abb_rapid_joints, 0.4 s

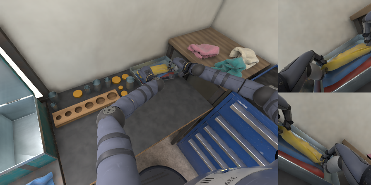R joints 56 43 -71 73 25 -21 50, 731 -259 51, 43 11 -90, 88 16 44, 0, tips 14 39 124, 24 51 126, 6 53 124, -10 43 56, -22 42 51. L joints 65 1 -91 59 1 -57 98, 713 -72 49, 46 -10 -88, -89 -9 -45, 0, tips 16 -44 121, 24 -57 125, 6 -56 123, -10 -43 56, -22 -42 51. Torso joints 687. Base. Camera 170 213 665, 55 -26 -80, -33 -94 8
T_ROB_R: MoveAbsJ [55.7,43.3,-70.5,73.3,25.4,-21.4,49.7], vmax, fine, tool0;
T_ROB_R: g_MoveTo 0.0;
T_ROB_R: Set_thumb [14.4,38.8,123.7];
T_ROB_R: Set_index [24.4,51.0,125.8];
T_ROB_R: Set_middle [5.6,52.8,124.2];
T_ROB_R: Set_ring [-10.4,42.7,56.0];
T_ROB_R: Set_little [-22.0,42.1,51.0];
T_ROB_L: MoveAbsJ [65.3,0.6,-90.8,59.5,0.9,-57.4,98.3], vmax, fine, tool0;
T_ROB_L: g_MoveTo 0.0;
T_ROB_L: Set_thumb [16.4,-44.3,121.5];
T_ROB_L: Set_index [23.5,-57.0,124.6];
T_ROB_L: Set_middle [6.3,-56.1,123.5];
T_ROB_L: Set_ring [-9.8,-42.7,56.1];
T_ROB_L: Set_little [-22.1,-42.0,51.1];
Set_torso [686.9];
Set_base [0.0,0.0,0.0];

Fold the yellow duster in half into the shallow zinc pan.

T_ROB_R: MoveAbsJ [55.7,43.3,-70.4,73.5,24.8,-22.0,49.5], vmax, fine, tool0;
T_ROB_R: g_MoveTo 21.5;
T_ROB_R: Set_thumb [14.6,27.4,124.2];
T_ROB_R: Set_index [24.3,66.3,124.7];
T_ROB_R: Set_middle [5.8,66.3,125.0];
T_ROB_R: Set_ring [-10.4,40.4,64.3];
T_ROB_R: Set_little [-21.1,39.9,56.2];
T_ROB_L: MoveAbsJ [65.1,1.1,-90.8,60.7,0.6,-58.1,98.4], vmax, fine, tool0;
T_ROB_L: g_MoveTo 24.7;
T_ROB_L: Set_thumb [15.3,-25.9,124.5];
T_ROB_L: Set_index [23.3,-67.2,125.2];
T_ROB_L: Set_middle [6.7,-67.7,125.5];
T_ROB_L: Set_ring [-9.8,-40.4,64.5];
T_ROB_L: Set_little [-20.5,-39.2,59.3];
